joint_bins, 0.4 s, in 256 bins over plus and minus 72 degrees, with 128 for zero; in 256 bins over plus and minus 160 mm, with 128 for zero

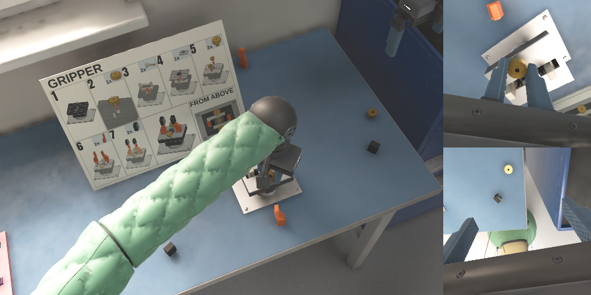R joints 109 52 -91 115 -74 97 -115, 669 -213 287, 0 0 -100, 0 -100 0, 110. L joints 100 48 -100 124 94 -84 -161, 630 150 109, 0 0 -100, 82 57 0, 24. Torso joints 520. Camera 257 396 969, 49 -19 -85, -48 -87 -8

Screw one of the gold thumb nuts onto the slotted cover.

128 128 128 128 128 128 128 255 128 128 128 128 127 128 128 89 128
